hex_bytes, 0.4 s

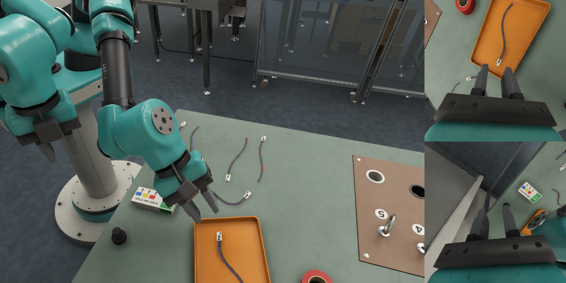R -281 385 383, 0 100 1, 87 -1 49, 29. L -19 485 318, 50 81 -32, -86 41 -31, 28. Camera 1400, -1 70 72, 100 1 0

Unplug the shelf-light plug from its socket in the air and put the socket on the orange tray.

800800800800800800B0F72D7754997F87F6565B30
